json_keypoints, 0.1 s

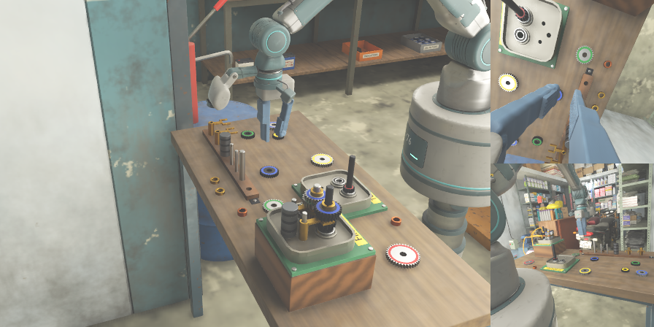R 639 159 964, 0 1 -100, 97 23 0, 23. Base. Camera 846 1301 1567, -11 -85 -51, -99 13 0
{"arm": {"points": [638.7, 158.1, 1083.5, 617.7, 154.6, 963.5, 659.5, 164.4, 963.6]}, "base": [0.0, 0.0, 0.000]}

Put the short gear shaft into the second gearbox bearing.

{"arm": {"points": [688.7, 132.4, 1069.3, 668.8, 128.5, 949.1, 710.6, 138.2, 949.6]}, "base": [0.2, 0.0, 0.000]}
